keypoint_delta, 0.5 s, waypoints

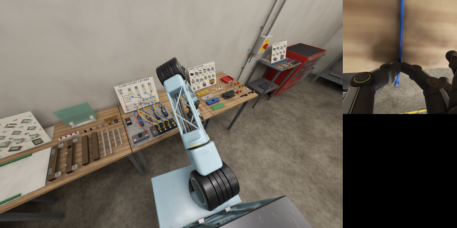R 223 945 739, 14 99 7, 88 -16 45, 0, tips 0 -8 174, 30 96 176, 0 8 178, -30 96 176. Base. Head -17 49. Camera 1835, 0 75 66, 100 0 0

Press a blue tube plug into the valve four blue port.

R493494444537496495548486488t500493502i500529481m500505500r500528482 B500500500 E501500
